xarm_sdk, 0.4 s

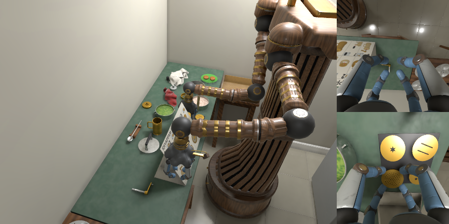R 517 71 42, 0 0 -100, -64 77 0, 60, tips 0 -41 179, 39 0 179, 0 39 178, -41 0 178. L 499 720 304, 0 0 -100, -64 77 0, 40, tips 0 30 179, 29 0 179, 0 -30 179, -29 0 179. Base. Camera 445 1410 1246, 12 -75 -65, -99 -16 1
right.set_servo_cartesian([517.0, 70.6, 42.0, -179.8, 0.1, -140.4])
right.set_gripper_position(262)
right.move_thumb(0.0, -40.5, 178.5)
right.move_index(38.9, -0.1, 178.6)
right.move_middle(0.0, 39.4, 178.5)
right.move_ring(-41.1, 0.1, 178.3)
left.set_servo_cartesian([498.7, 720.4, 303.7, 179.9, 0.1, -140.0])
left.set_gripper_position(174)
left.move_thumb(0.0, 29.9, 179.4)
left.move_index(29.4, 0.0, 179.0)
left.move_middle(0.0, -29.6, 178.9)
left.move_ring(-29.2, 0.0, 179.0)
base.move(0.0, 0.0, 0.0)

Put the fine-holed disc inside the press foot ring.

right.set_servo_cartesian([562.8, -9.9, 87.2, -179.8, -0.3, -155.0])
right.set_gripper_position(197)
right.move_thumb(0.0, -35.6, 176.8)
right.move_index(31.1, 0.0, 176.2)
right.move_middle(0.1, 31.6, 176.2)
right.move_ring(-34.2, 0.2, 176.0)
left.set_gripper_position(173)
left.move_thumb(0.0, 29.8, 179.4)
left.move_index(29.8, 0.0, 179.1)
left.move_middle(0.0, -29.4, 179.1)
left.move_ring(-29.5, 0.0, 179.1)
